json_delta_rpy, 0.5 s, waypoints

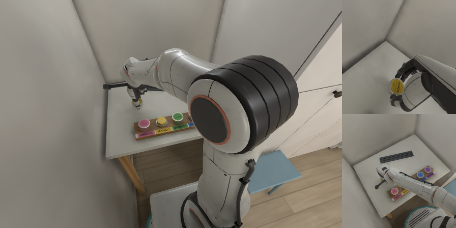R 622 169 81, 1 0 -100, 100 -1 1, 52, tips 21 29 177, 34 103 178, 9 102 177, -14 58 83, -31 59 75. Camera 17 137 622, 65 -17 -74, -25 -97 0

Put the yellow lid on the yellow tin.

{"arm": {"position": {"x": -84.1, "y": -64.5, "z": 5.8}, "rotation": {"roll": -0.2, "pitch": 0.7, "yaw": 0.0}, "grip": 0.28, "thumb": {"thumb_x": 0.7, "thumb_y": 14.7, "thumb_z": -2.9}, "index": {"index_x": -0.7, "index_y": -7.8, "index_z": -1.8}, "middle": {"middle_x": -0.1, "middle_y": -6.2, "middle_z": -1.8}, "ring": {"ring_x": -1.1, "ring_y": 2.2, "ring_z": -3.2}, "little": {"little_x": 0.2, "little_y": 0.5, "little_z": -1.6}}}
